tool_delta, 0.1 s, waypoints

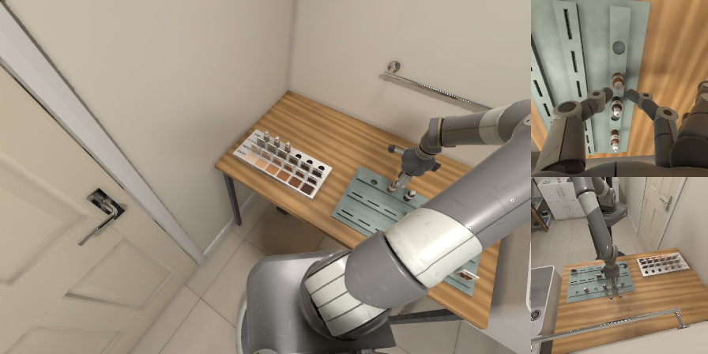R 525 783 503, 4 100 6, 56 -8 82, 21, tips 0 -23 175, 30 125 157, 0 21 178, -30 124 157. Base. Camera 894, 0 84 55, 100 0 0

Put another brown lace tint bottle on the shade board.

R500500519501500500501t500501500i500500500m500500500r500500500 B500500499
